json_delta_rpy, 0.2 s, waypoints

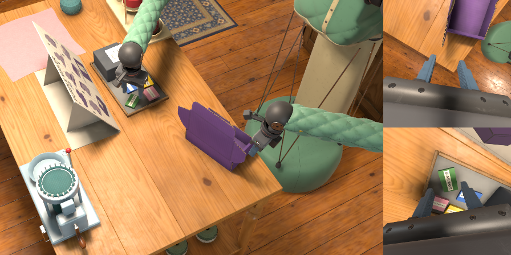R 852 -243 74, -1 0 -100, 52 -85 0, 55. L 709 280 214, 7 -17 -98, -98 -21 -3, 45. Base. Camera 1532 850 1641, -40 -43 -81, -79 61 6

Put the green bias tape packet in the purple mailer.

{"right": {"position": {"x": 0.4, "y": -1.4, "z": -10.3}, "rotation": {"roll": -0.4, "pitch": -0.3, "yaw": 0.1}}, "left": {"position": {"x": -1.2, "y": 0.6, "z": 0.1}, "rotation": {"roll": 0.1, "pitch": -0.1, "yaw": 0.3}}, "base": {"forward": 0.1, "left": -0.1, "turn_left": 0.0}}
